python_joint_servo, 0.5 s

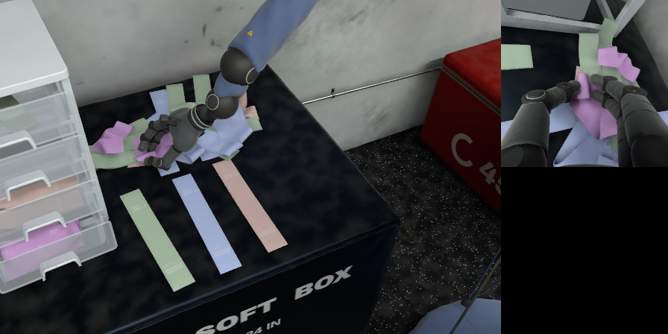R joints 92 21 -133 84 -16 -30 -160, 1020 -61 28, 71 18 -68, 49 -82 29, 16, tips 0 -18 177, 15 18 178, -15 22 178. Torso joints 567. Camera 444 785 968, 24 -67 -71, -94 -34 0
arm.servo_j([1.610, 0.367, -2.315, 1.472, -0.277, -0.517, -2.795])
arm.gripper.move(0.016)
arm.move_thumb(0.000, -0.018, 0.177)
arm.move_index(0.015, 0.018, 0.178)
arm.move_middle(-0.015, 0.022, 0.178)
torso.move(0.567)

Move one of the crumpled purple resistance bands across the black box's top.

arm.servo_j([1.636, 0.348, -2.372, 1.468, -0.249, -0.496, -2.910])
arm.gripper.move(0.000)
arm.move_thumb(0.000, -0.009, 0.177)
arm.move_index(0.015, 0.009, 0.178)
arm.move_middle(-0.015, 0.015, 0.178)
